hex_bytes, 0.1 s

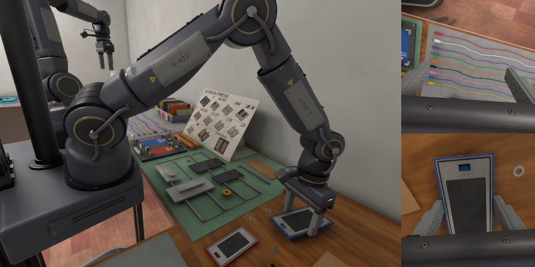R 281 380 396, 0 100 0, -34 0 94, 71. L -494 42 1058, 0 100 0, -70 0 72, 110. Base. Camera 408, 1 35 94, 100 -4 0

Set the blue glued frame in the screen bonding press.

8438A476C8007FC77D679800800800800800800000800800800
